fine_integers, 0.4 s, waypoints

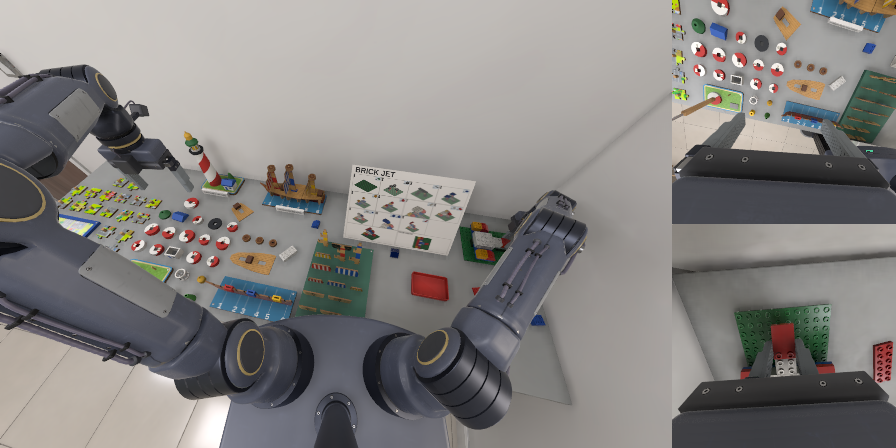R 510 -628 59, 0 0 -100, -99 13 0, 31. L 416 454 398, 0 0 -100, 0 -100 0, 110. Base. Camera 45 3 806, 56 3 -83, 6 -100 0
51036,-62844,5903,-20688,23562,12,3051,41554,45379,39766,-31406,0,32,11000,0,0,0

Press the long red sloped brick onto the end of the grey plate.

50906,-62657,4618,-20683,23560,9,0,41531,45423,39761,-31413,0,41,11000,10,21,3
